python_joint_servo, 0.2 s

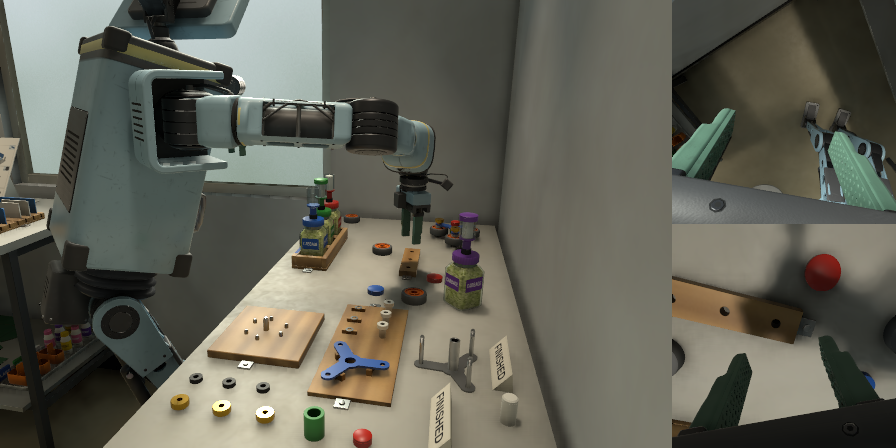R joints 106 39 -106 76 -86 73 -124, 565 -286 106, -1 1 -100, -33 -94 0, 58. L joints 105 77 -80 117 94 -98 41, 392 393 256, 1 -1 -100, 1 -100 1, 80. Torso joints 476. Base. Camera -266 -1178 494, 54 80 -28, 83 -56 0
right.servo_j([1.845, 0.682, -1.856, 1.332, -1.507, 1.278, -2.166])
right.gripper.move(0.058)
left.servo_j([1.840, 1.342, -1.391, 2.048, 1.637, -1.702, 0.720])
left.gripper.move(0.080)
torso.move(0.476)
base.move(0.000, 0.000, 0.000)

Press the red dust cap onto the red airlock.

right.servo_j([1.803, 0.724, -1.858, 1.270, -1.520, 1.245, -2.248])
left.servo_j([1.840, 1.343, -1.391, 2.047, 1.636, -1.702, 0.719])
